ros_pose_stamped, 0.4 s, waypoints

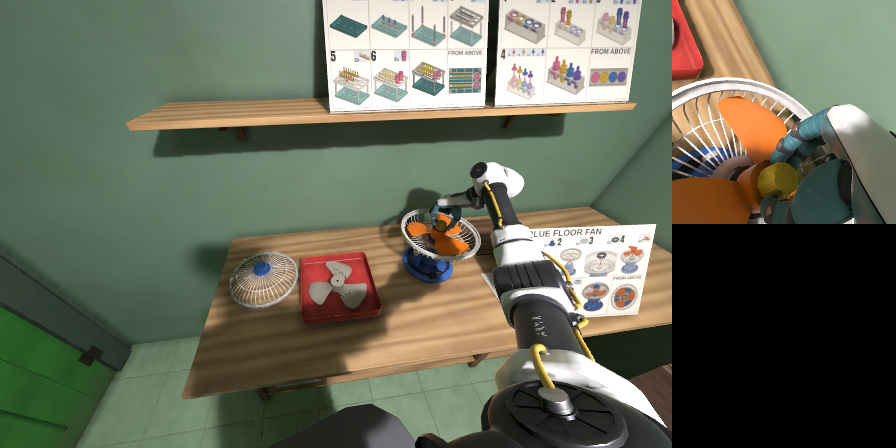R 493 -598 211, 0 0 -100, 92 39 0, 29, tips 15 23 125, 24 66 126, 6 67 126, -9 40 66, -21 39 59. Base. Camera 71 -39 704, 72 -29 -63, -37 -93 0
pose: {position: {x: 0.4931, y: -0.5984, z: 0.2106}, orientation: {x: 0.551, y: 0.835, z: 0.000, w: 0.002}}
gripper: {position: 0.0288}
thumb: {thumb_x: 0.0147, thumb_y: 0.0230, thumb_z: 0.1245}
index: {index_x: 0.0235, index_y: 0.0664, index_z: 0.1260}
middle: {middle_x: 0.0060, middle_y: 0.0673, middle_z: 0.1256}
ring: {ring_x: -0.0095, ring_y: 0.0402, ring_z: 0.0657}
little: {little_x: -0.0214, little_y: 0.0393, little_z: 0.0594}
base: {forward: 0.0000, left: 0.0000, turn_left: 0.000}

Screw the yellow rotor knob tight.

pose: {position: {x: 0.4933, y: -0.5991, z: 0.2101}, orientation: {x: 0.576, y: 0.817, z: 0.000, w: -0.001}}
gripper: {position: 0.0095}
thumb: {thumb_x: 0.0187, thumb_y: 0.0598, thumb_z: 0.1104}
index: {index_x: 0.0211, index_y: 0.0466, index_z: 0.1191}
middle: {middle_x: 0.0055, middle_y: 0.0506, middle_z: 0.1181}
ring: {ring_x: -0.0095, ring_y: 0.0402, ring_z: 0.0627}
little: {little_x: -0.0210, little_y: 0.0393, little_z: 0.0563}
base: {forward: 0.0001, left: 0.0001, turn_left: 0.000}
